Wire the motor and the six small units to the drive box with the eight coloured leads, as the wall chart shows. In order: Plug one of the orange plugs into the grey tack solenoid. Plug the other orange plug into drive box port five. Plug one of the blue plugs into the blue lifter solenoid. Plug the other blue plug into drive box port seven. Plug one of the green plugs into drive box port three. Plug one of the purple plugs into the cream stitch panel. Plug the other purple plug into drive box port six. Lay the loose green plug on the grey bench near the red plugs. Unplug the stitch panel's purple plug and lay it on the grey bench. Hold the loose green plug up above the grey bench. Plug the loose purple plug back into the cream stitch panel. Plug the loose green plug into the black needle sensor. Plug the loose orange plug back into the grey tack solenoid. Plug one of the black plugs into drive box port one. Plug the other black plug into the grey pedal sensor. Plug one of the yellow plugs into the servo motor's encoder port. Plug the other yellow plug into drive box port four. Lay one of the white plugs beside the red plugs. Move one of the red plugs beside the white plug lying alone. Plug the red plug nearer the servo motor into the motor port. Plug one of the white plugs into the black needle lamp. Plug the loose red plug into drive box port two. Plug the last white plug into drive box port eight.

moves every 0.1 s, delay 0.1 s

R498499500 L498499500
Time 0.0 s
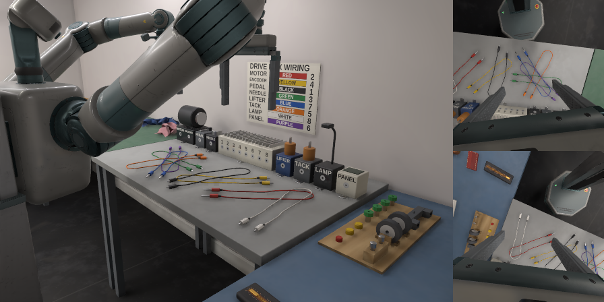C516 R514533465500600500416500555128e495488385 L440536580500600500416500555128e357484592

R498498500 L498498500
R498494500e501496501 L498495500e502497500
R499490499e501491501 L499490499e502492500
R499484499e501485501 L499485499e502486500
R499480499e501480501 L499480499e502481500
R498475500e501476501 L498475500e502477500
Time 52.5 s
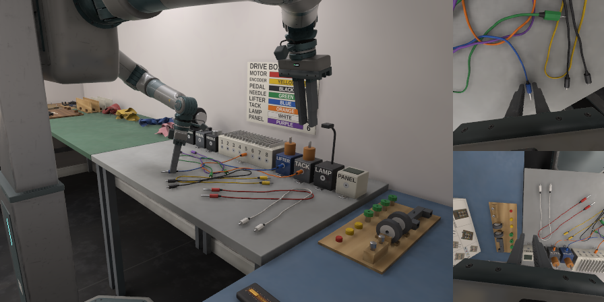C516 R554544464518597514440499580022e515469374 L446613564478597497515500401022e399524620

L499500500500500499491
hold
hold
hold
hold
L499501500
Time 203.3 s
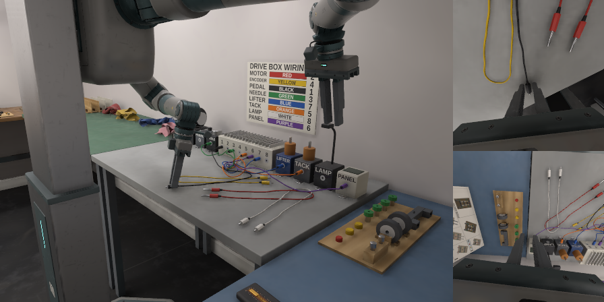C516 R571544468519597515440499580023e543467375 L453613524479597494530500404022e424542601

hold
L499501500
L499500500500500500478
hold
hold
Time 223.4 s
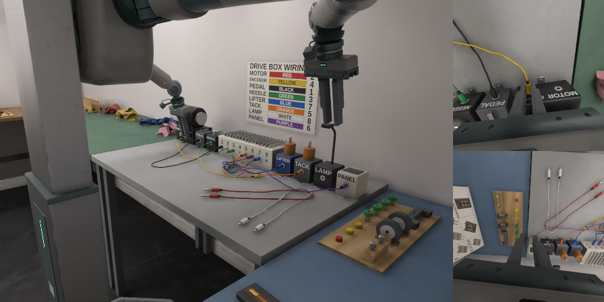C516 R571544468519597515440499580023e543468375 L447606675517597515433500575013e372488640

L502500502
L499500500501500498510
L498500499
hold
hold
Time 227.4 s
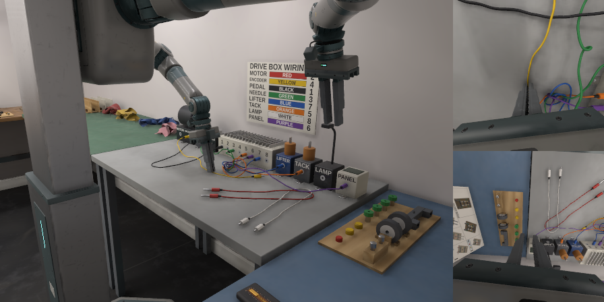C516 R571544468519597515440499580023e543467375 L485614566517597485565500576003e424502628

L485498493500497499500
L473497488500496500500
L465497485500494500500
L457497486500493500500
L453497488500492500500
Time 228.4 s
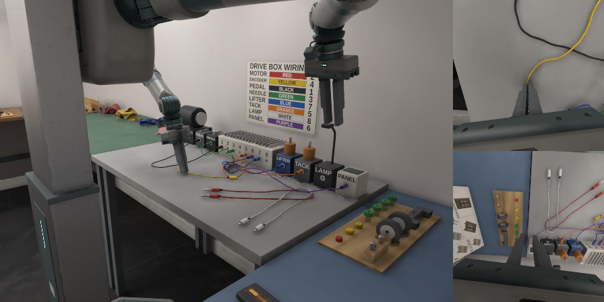C516 R571544468519597515440499580023e543467375 L456613560520597489551499586003e402511632

L448501508500493500500
L453501508500494500500
L460501507500494500500
L470500505
L479500503500497500500
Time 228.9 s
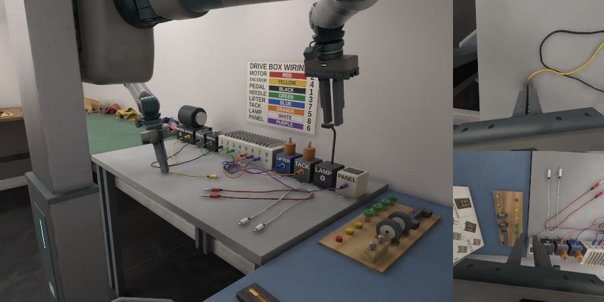C516 R571544468519597515440499580023e543468375 L437613563521597491543499590003e382512633

L488500502
L494500501
hold
hold
hold
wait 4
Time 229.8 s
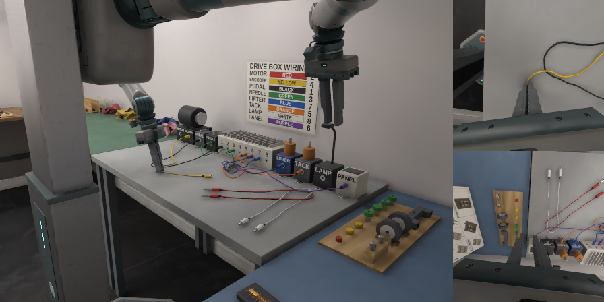C516 R571544468519597515440499580023e543467375 L433613564521597491541499591003e376511633

L499500501500500500519
hold
hold
hold
L499494500
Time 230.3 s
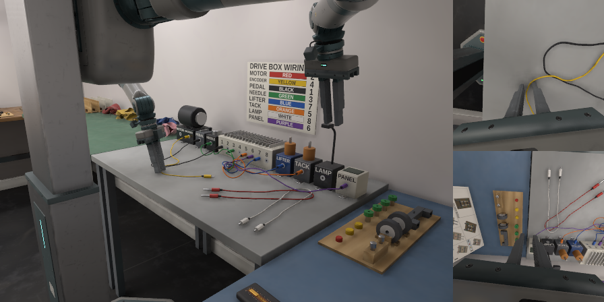C516 R571544468519597515440499580023e543467375 L433613564521597491541499591022e376511633

L499484499
L503470498
L509459496500499500500e512481509
L523457493500497500500
L541465488500494500500
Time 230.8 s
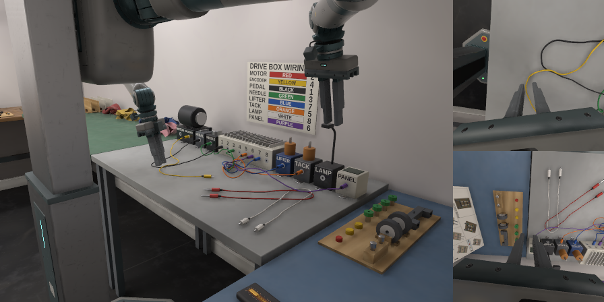C516 R571544468519597515440499580023e543467375 L435604564521597491541499591022e376508635

L556476483500493501500
L564485480500492501500
L567491479500491500500
L568495479500491500500
L563500480500492499500
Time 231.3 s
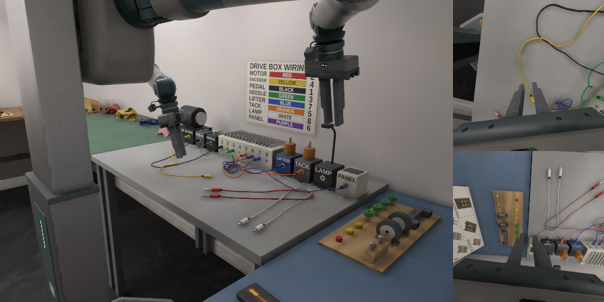C516 R572544468519597515440499580023e543468375 L459595557521597493530500595022e401508633

L555505483
L543508487500496499500
L531508491
L519505494
hold
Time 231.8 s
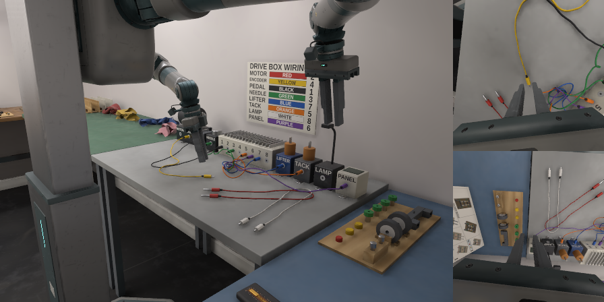C516 R572544468519597515440499580023e543468375 L479598551522597495524500597022e421512626

L503500499
hold
hold
L499508500500497500500
L500518499500495500500
L500528499500493500500
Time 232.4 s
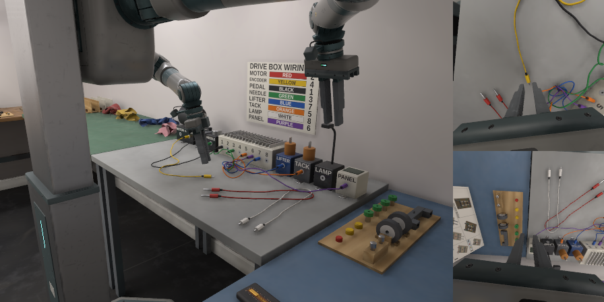C516 R571544468519597515440499580023e543468375 L481599550522597495522500597022e423513624

L500533499500493500500
L500531499500495500500
L499526499
L499518500
L498512500
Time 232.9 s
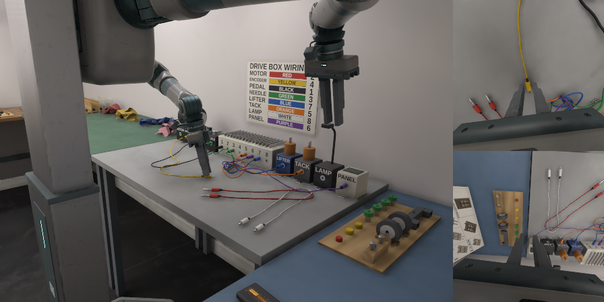C516 R571544468519597515440499580023e543468375 L482612550522597497515500599022e422521620

L499506500
hold
hold
L499500500500499500478
hold
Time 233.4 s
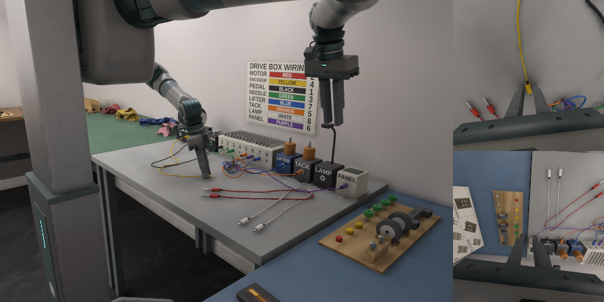C516 R571544468519597515440499580023e543468375 L481614550522597497515500599022e421523619

hold
hold
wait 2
L500488503500500499500
L501475506
L505459515500496498500
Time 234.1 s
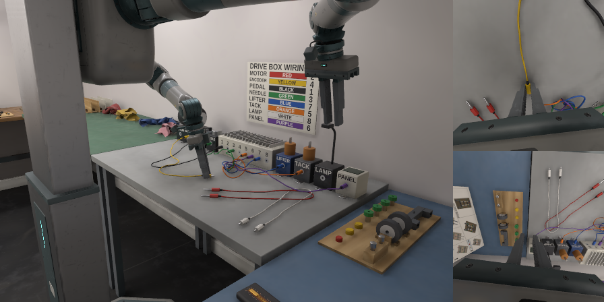C516 R572544468519597515440499580023e543468375 L482612550522597497514500599013e421523619

L510451525500490499500
L518456543500478499500
L525467559500467499500
L531478570500459499500
L533486575500455499500
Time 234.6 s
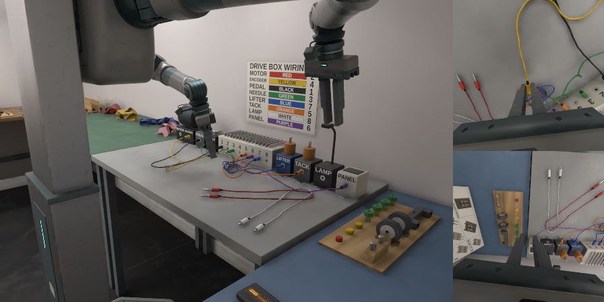C516 R571544468519597515440499580023e543468375 L488596566524597503488500599013e419513626

L534494575500455499500
L534503572500458499500
L530518558501469499500
L525529541501482499500
L517532524501492499500
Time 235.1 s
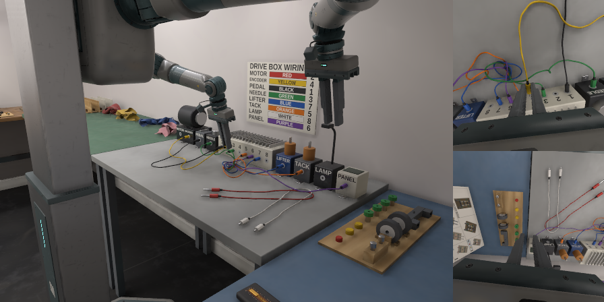C516 R572544468519597515440499580023e543468375 L502597594519597515437500577013e418511627

L511526513
L505515506
hold
hold
hold
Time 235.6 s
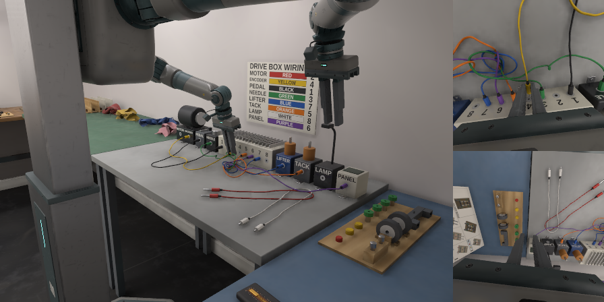C516 R571544468519597515440499580023e543468375 L506605599519597516433500574013e420515624

hold
L500500500
L502500500
L504500500
L506499501
L506499502
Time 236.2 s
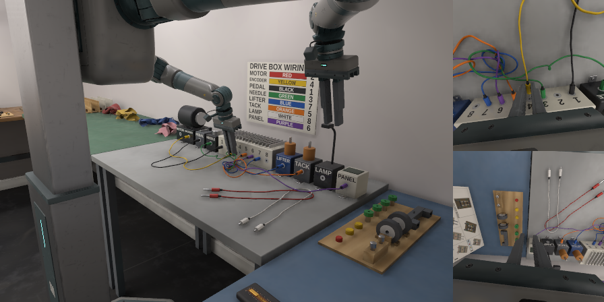C516 R571544468519597515440499580023e543468375 L507606599519597516434500575013e421516624

L506499504
L505500504
L504499505
L504499505
L505499505
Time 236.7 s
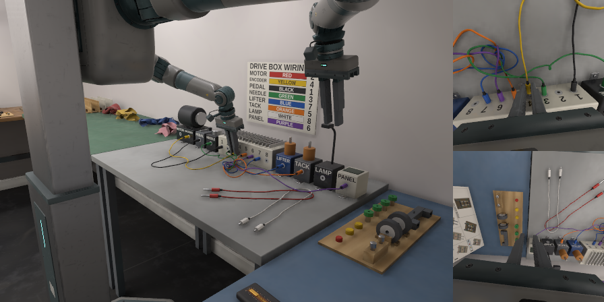C516 R571544468519597515440499580023e543468375 L509606600519597516433500575013e423515623

L506499505
L507499506
L507499506
L508499507
L509499508
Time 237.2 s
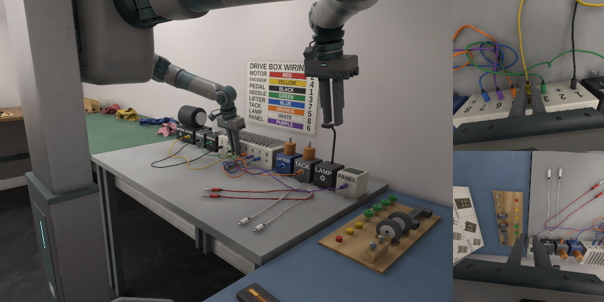C516 R571544468519597515440499580023e543468375 L511606601517597516433500574013e424515623

hold
hold
L499500499500500499500
hold
hold
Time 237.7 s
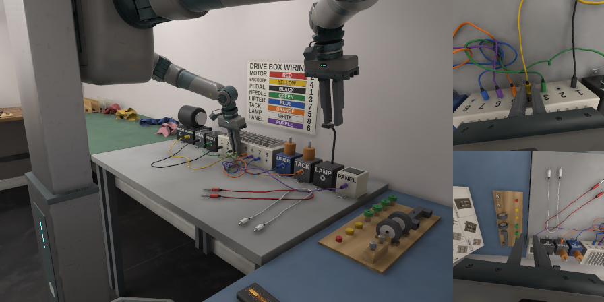C516 R571544468519597515440499580023e543468375 L512606602517597516433500574013e425515622

hold
hold
hold
R492505499500509500500 L499499499501500499500
R486511499500519500500 L499499499501500499510
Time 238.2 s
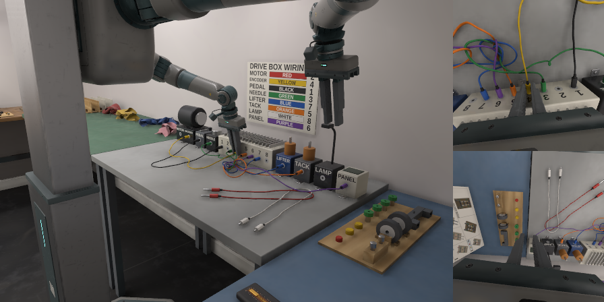C516 R571544468519597515441499580023e543468375 L512606602518597516433500574013e425515623

R476520498500532500500 L499499499501500499509
R470526497500542500500
R465529497500548501500 L494493497
R464531497501550501500 L490487493
R463532497501551501500e527503537 L483478490
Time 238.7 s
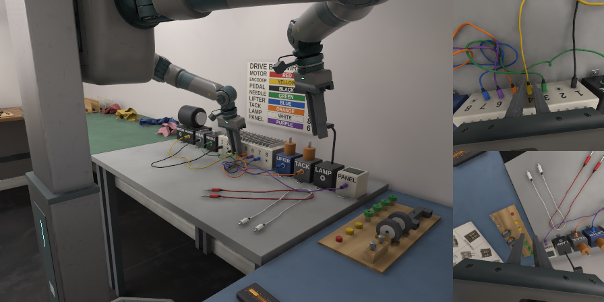C516 R560555467523597502494499600023e550468383 L511604601518597517433500574022e424514623

R463533496501553501500 L475470488
R462533496500555501500 L466464491
R460535495500557501500 L455462502
R458536495500559500500 L447462515499499501500
R456538495501561500500e515524536 L441463526
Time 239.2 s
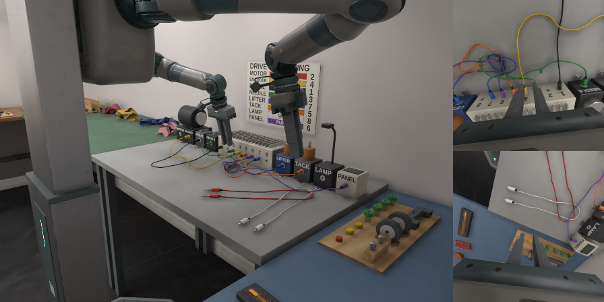C516 R547568465518597487560499580023e558471396 L499592599519597517433500574022e416510628

R455538496501562500500e511526530 L438465532499498501500
R455539496501563501500e506528523 L437466534
R455540496501564501500e502529514 L436466535499498501500
R455540495501564501500 L437466535
R457539495501563501500 L437466535499498501500
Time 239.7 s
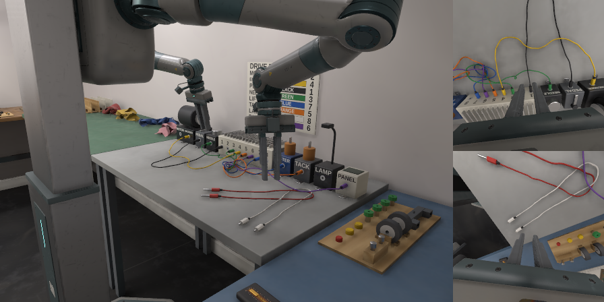C516 R529584463502598479600499504023e562483408 L474578612518597517431500573022e391498638

R461535496501556501500 L437466535
R466530497501548500500 L437466535500498501500
R474522498501536500500 L437466535
R482515498500526500500e496510496 L438466535500498500500
R490508499500515500500e499504498 L438466535
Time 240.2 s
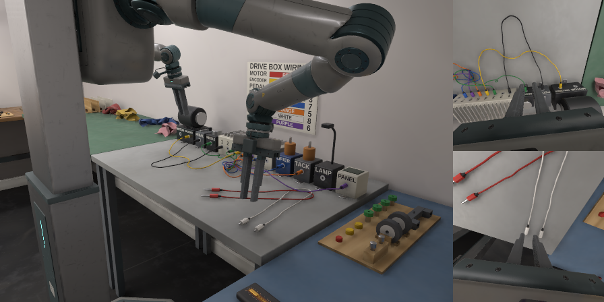C516 R515597462487598483579500438023e559494406 L449564626517597517430500571022e360485639

L438466535500498500500
L438466535
L439467534500498501500
L444470530
L452474525
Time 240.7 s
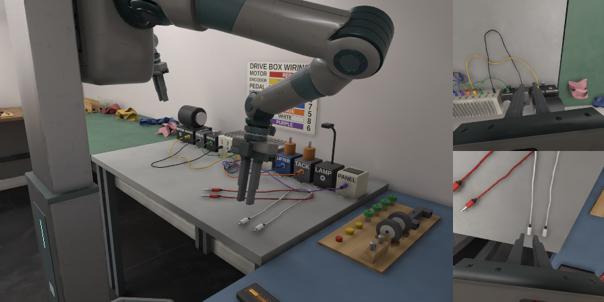C516 R513599462485598484572500431023e558495406 L423551641517597517428501570022e330474629

L465480519500499500500
L476486513
L486492507
hold
hold
